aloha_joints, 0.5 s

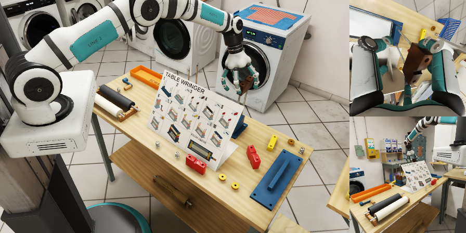R joints -27 63 53 -24 60 123, 757 258 262, 24 -27 -93, 5 -96 28, 102, tips 0 -63 147, 50 -18 150, 36 50 147, -32 43 149, -59 -19 147. Torso joints 874. Base. Camera 359 -593 879, 9 74 -67, 99 -13 -1
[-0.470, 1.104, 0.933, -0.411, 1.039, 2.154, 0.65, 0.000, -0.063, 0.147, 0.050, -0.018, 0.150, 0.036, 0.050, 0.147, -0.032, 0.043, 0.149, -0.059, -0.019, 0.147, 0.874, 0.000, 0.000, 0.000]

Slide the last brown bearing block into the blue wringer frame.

[-0.468, 1.290, 0.853, -0.438, 0.942, 2.203, 0.60, 0.000, -0.062, 0.147, 0.040, -0.013, 0.149, 0.036, 0.050, 0.147, -0.023, 0.034, 0.149, -0.060, -0.019, 0.147, 0.874, 0.000, 0.000, 0.000]
